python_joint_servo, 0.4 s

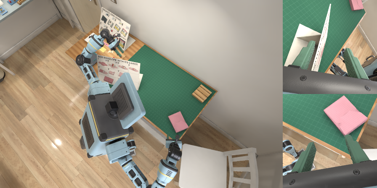R joints 109 79 -61 117 -66 68 -27, 473 -285 1020, 29 60 -74, 91 -42 1, 60. L joints 91 105 -30 93 -38 97 -16, 348 502 1164, 33 -63 -70, -50 -75 44, 59. Torso joints 360. Base. Camera 239 -451 2399, 10 39 -91, 93 -37 -6
right.servo_j([1.894, 1.372, -1.072, 2.048, -1.154, 1.183, -0.476])
right.gripper.move(0.060)
left.servo_j([1.581, 1.840, -0.524, 1.618, -0.661, 1.693, -0.277])
left.gripper.move(0.059)
torso.move(0.360)
base.move(0.000, 0.000, 0.000)

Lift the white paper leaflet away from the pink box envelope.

right.servo_j([1.892, 1.373, -1.072, 2.046, -1.152, 1.183, -0.480])
left.servo_j([1.580, 1.839, -0.520, 1.620, -0.662, 1.692, -0.273])
base.move(-0.005, 0.012, -0.001)
